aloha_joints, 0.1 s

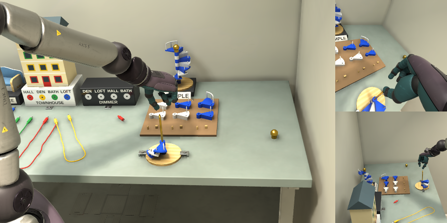R joints -24 10 -11 113 -25 17 52, 542 112 972, 13 18 -98, 97 -23 8, 10, tips 15 29 124, 15 65 125, 7 43 74, -10 41 65, -21 39 60. Torso joints 588. Base. Camera -50 -759 1549, 50 71 -50, 79 -61 -8
[-0.424, 0.167, -0.198, 1.970, -0.439, 0.295, 0.908, 0.11, 0.015, 0.029, 0.124, 0.015, 0.065, 0.125, 0.007, 0.043, 0.074, -0.010, 0.041, 0.065, -0.021, 0.039, 0.060, 0.588, 0.000, 0.000, 0.000]

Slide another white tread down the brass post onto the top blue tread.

[0.012, 0.337, 0.263, 1.850, -0.096, 0.164, 0.293, 0.11, 0.016, 0.029, 0.124, 0.015, 0.065, 0.125, 0.007, 0.043, 0.074, -0.010, 0.040, 0.066, -0.021, 0.039, 0.060, 0.588, 0.000, 0.000, 0.000]
